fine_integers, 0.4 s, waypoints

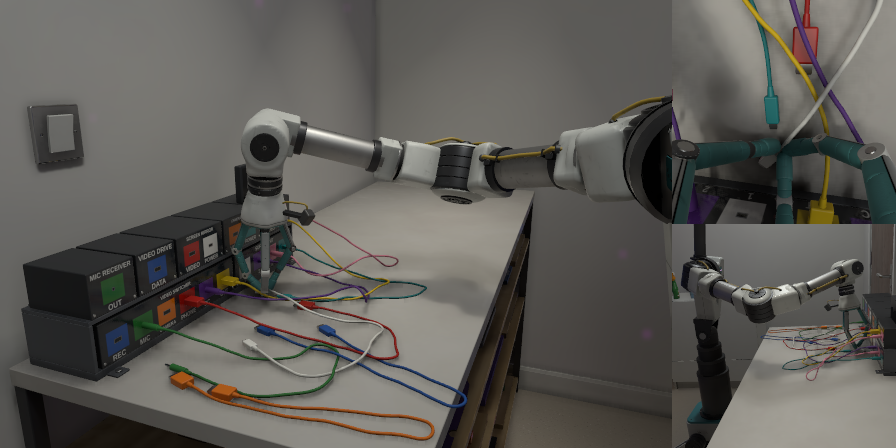R 693 -284 18, 15 -14 -98, 47 88 -6, 1, tips 0 -11 195, 5 2 194, -4 3 193. Base. Camera 199 548 393, 37 -89 -25, -93 -38 -1
69258,-28434,1770,7167,28672,-1541,86,0,-1051,19527,503,249,19405,-352,259,19332,0,0,0

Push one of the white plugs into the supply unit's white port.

69706,-28672,1633,6729,28467,-1640,3688,0,-2335,20015,2500,1476,20162,-1871,1090,20027,6,32,1
